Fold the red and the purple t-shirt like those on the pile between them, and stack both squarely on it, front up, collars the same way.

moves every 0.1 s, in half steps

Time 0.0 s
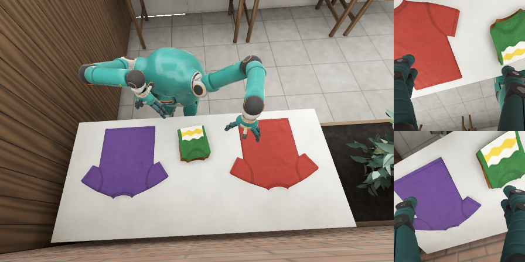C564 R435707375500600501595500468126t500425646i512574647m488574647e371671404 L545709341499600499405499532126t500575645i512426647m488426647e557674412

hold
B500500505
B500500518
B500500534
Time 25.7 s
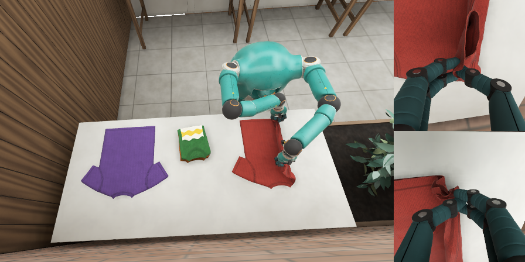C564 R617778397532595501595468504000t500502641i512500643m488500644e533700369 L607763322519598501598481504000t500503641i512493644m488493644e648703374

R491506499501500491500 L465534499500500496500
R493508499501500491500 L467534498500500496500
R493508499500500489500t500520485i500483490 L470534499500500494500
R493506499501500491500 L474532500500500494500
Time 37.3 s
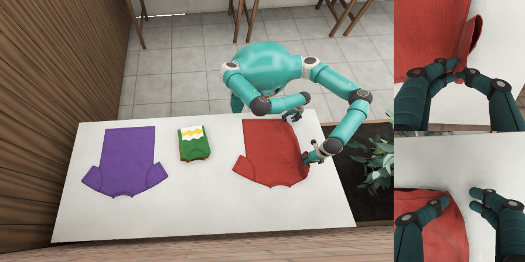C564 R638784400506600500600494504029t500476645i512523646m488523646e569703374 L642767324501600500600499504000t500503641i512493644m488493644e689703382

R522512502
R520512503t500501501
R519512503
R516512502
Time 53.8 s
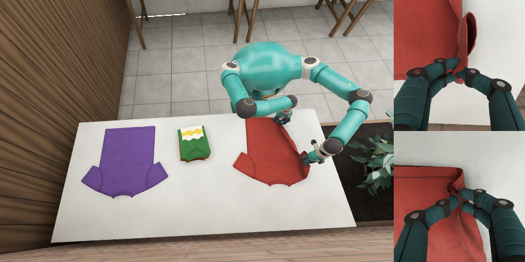C564 R621783395509600501600491504000t500492643i512509645m488509645e550700370 L643767323500600500600500504000t500503641i512493644m488493644e689703382

Rt500506498i500494498m500494498
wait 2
R503486501499500503500i500493498
R506472504t500506498m500493498e510478509
R510466504t500507497e508476510
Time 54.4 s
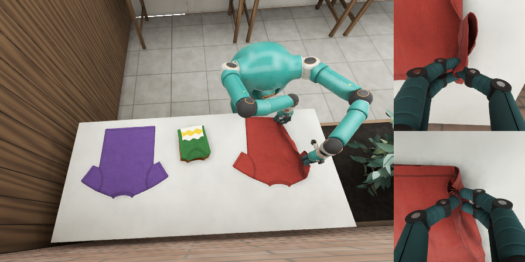C564 R621780395508600500600492504000t500492643i512508645m488508645e551698371 L643767323500600500600500504000t500503641i512493644m488493644e689703382

R510468503501500502500e507482508
R510474503502500504500t500508497i500493497e509484507
R512478504e514488507
R512484504499500503500
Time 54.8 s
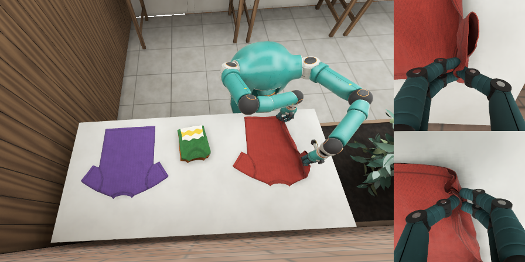C564 R624774396507600500600493504000t500492643i512508645m488508645e553695372 L643767323500600500600500504000t500503641i512493644m488493644e689703382

R514490503m500493497
R514496503501500502500i500492497
R516498502501500502500
R519500503499500503500
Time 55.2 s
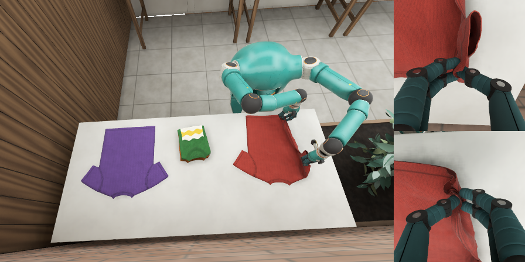C564 R627773396505600500600495504000t500492643i512508646m488508645e557694373 L642767323500600500600500504000t500503641i512493644m488493644e689703382

R519500505499500503500t500508496m500492497
R521502504502500504500
R522502502
R523502504499500503500
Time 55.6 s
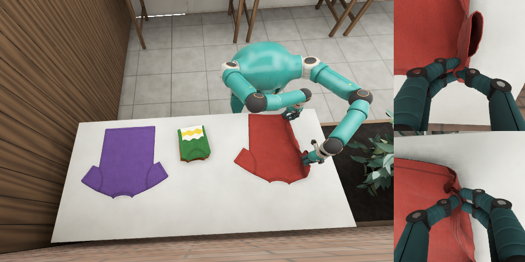C564 R632773397502600501600498504000t500492643i512508646m488508645e563695374 L643767323500600500600500504000t500503641i512493644m488493644e689703382

R523502504499500503500
R526502505
R525504503501500502500
R516504502
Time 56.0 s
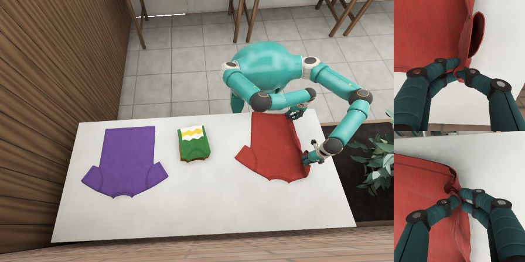C564 R637774397501600500600499504000t500492644i512508646m488508645e569697376 L643767323500600500600500504000t500503641i512493644m488493644e689703382

hold
hold
hold
hold
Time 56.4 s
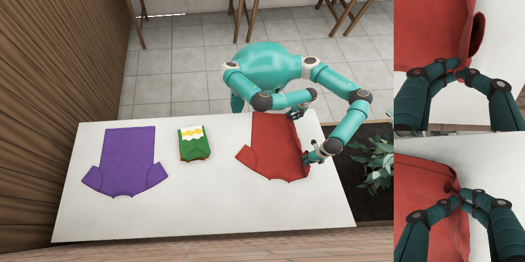C564 R638774398500600500600499504000t500492644i512508646m488508645e569697376 L643767323500600500600500504000t500503641i512493644m488493644e689703382

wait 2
R499500498 L506502500
R501502497 L513504499
L515504500
R502504499 L518504501
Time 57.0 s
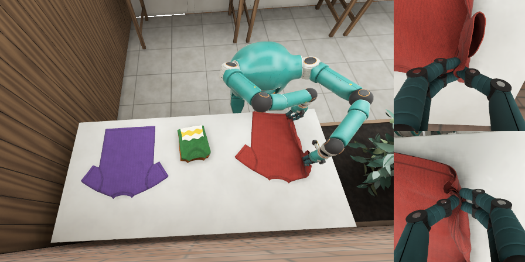C564 R638774397500600500600499504000t500492644i512508646m488508645e569697376 L645768323500600500600500504000t500503641i512493644m488493644e691704382

R501504497 L520504501
R501504497 L522506500
R501504497 L522506500
R502504499 L524506501
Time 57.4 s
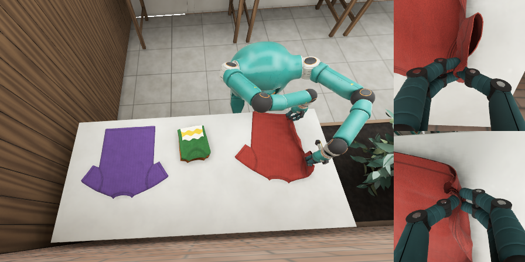C564 R638775397501600500600499504000t500492644i512508646m488508645e570698376 L649769324500600500600500504000t500503641i512493644m488493644e694705384

R504504498 L527506502
R503504497 L527506502
R501506497 L526506500
R501506497 L526506500e515498511
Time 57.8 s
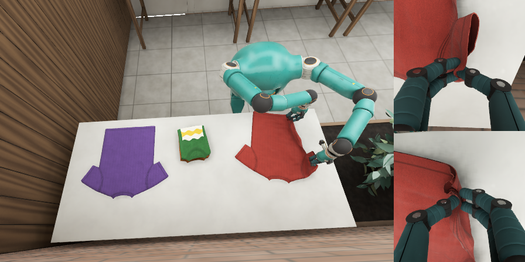C564 R638776396501600500600499504000t500492644i512508646m488508645e570699376 L655770324500600500600500504000t500503641i512493644m488493644e697705385

R501506497 L527508502e515498511
R501504497 L529506501e515500509
R501506497 L529508501
R503506497 L528508500
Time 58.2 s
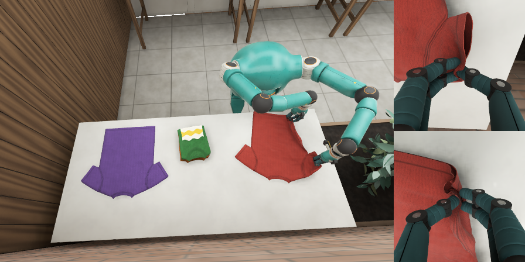C564 R639777396501600500600499504000t500492643i512508646m488508645e570699376 L661772324500600500600500504000t500503641i512493644m488493644e700705387

R503506497 L529508501
R503504497 L529506501
R501504497 L529506501
R501504497 L526506500
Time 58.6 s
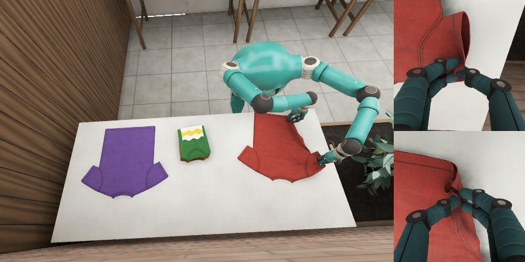C564 R639779395501600500600499504000t500492643i512508646m488508645e571700376 L667773325500600500600500504000t500503641i512493644m488493644e704707389

R501504497 L526506500
R501504497 L524506501
R502504499 L524506501
R502504499 L522506500
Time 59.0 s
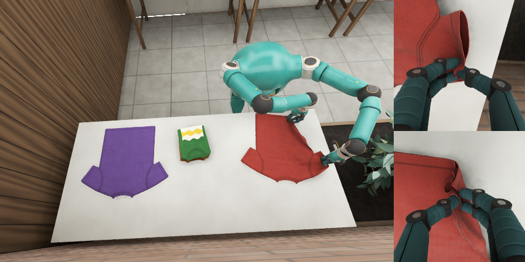C564 R640779395501600500600499504000t500492643i512508646m488508645e571701376 L673775325500600500600500504000t500503641i512493644m488493644e706708391

R501504497 L520506501
R501504497 L518504501
R502504499 L517504500
L513502499
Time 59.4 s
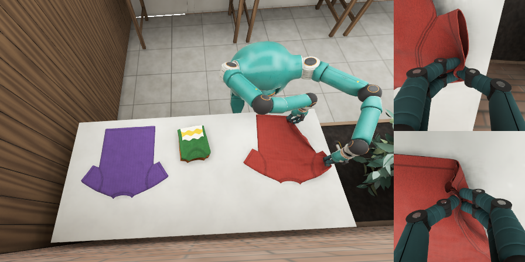C564 R640780394501600500600499504000t500492643i512508646m488508645e571701375 L677776325500600500600500504000t500503641i512493644m488493644e708708392

L506502500
hold
hold
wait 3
R499500498
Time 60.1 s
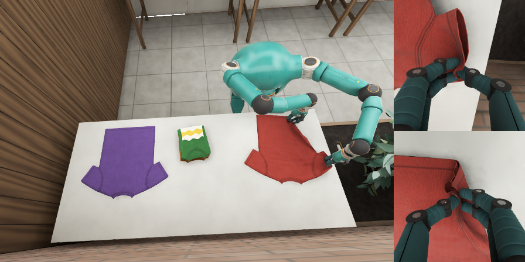C564 R640780394501600500600499504000t500492643i512508646m488508645e571701375 L677776325500600500600500504000t500503641i512493644m488493644e708709393

R506502498e506496504
R517504500500500496500 Le499492503
R522504502501500491500
R520504501500500489500
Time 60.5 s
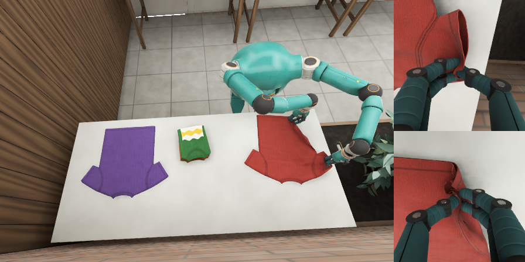C564 R643781394505600500600495504000t500492643i512508646m488508645e572702376 L677776325500600500600500504000t500503641i512493644m488493644e708708393

R519504499500500489500
R515504500501500491500
R513502499501500491500
R508502499501500491500
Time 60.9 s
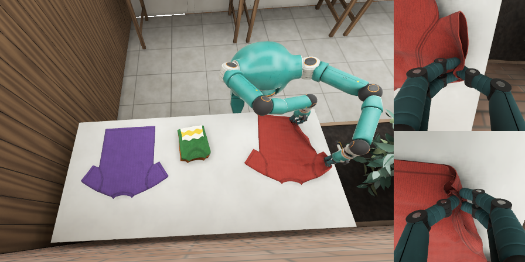C564 R647782394512599501599488504000t500492643i512508646m488508645e572703375 L677776325500600500600500504000t500503641i512493644m488493644e708708393

R506500500501500491500
R504500500498500490500
R499500498499500487500
R495500498501500482500
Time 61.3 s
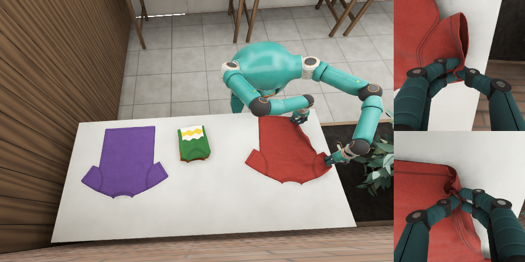C564 R647782394519598500598481504000t500492643i512508646m488508646e569704374 L677776325500600500600500504000t500503641i512493644m488493644e708708393

R493498499502500478500
R490498497501500476500
R493498499500500483500t500507497i500493497m500493497e463500489
R496498500501500491500t500503499i500497499m500497499
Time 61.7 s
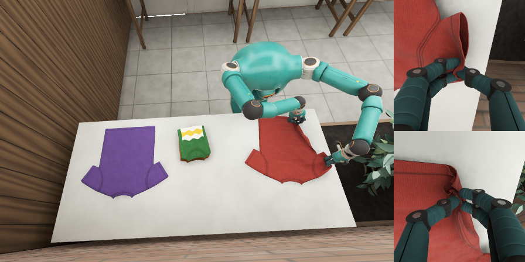C564 R646781394534594501594466503000t500492643i512508646m488508646e560705370 L677776325500600500600500504000t500503641i512493644m488493644e708708393

Rt500495501i500504500m500504500
R500498500t500493502i500505501m500506501 L502498499
R500498500499500498500t500490502i500509501m500509501
R500498500t500493501i500506501m500506501
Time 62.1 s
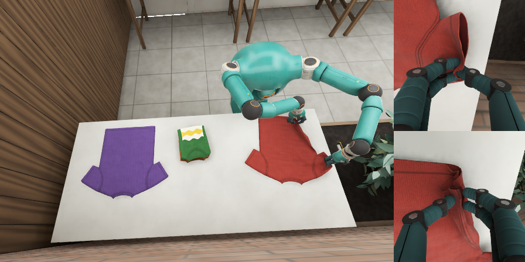C564 R646781394536593501593464503014t500484645i512515647m488515646e559705370 L678776325500600500600500504000t500503641i512493644m488493644e708708393

R500498500t500494500i500506500m500506500
R500496500m500504500
Rt500495500i500505500m500506500
R500498500499500498500i500504500m500504500
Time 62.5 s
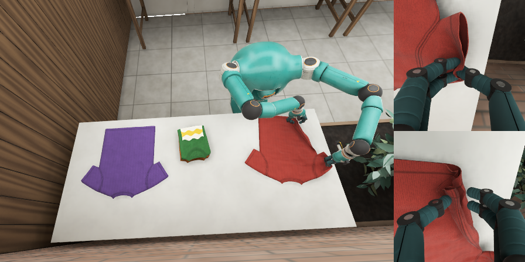C564 R646780394536593501593464503025t500478645i512520647m488521647e558704370 L678776325500600500600500504000t500503641i512493644m488493644e708708393

Rt500494500i500506500m500506500
R500498500501500497500t500496500m500504500
Rt500494500i500506500m500506500
Rt500496500m500504500
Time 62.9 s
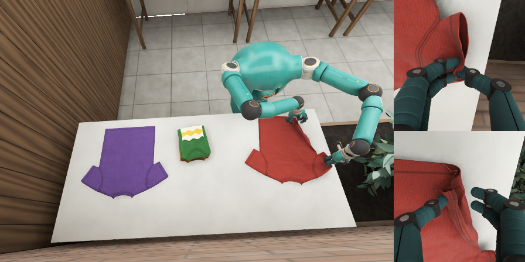C564 R646780394537593501593463503035t500473645i512525647m488525647e558704370 L678776325500600500600500504000t500503641i512493644m488493644e708708393

hold
hold
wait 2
R502502499500500511500t500502500i500498500m500498500
R503504497498500522500t500506499i500495499m500495499
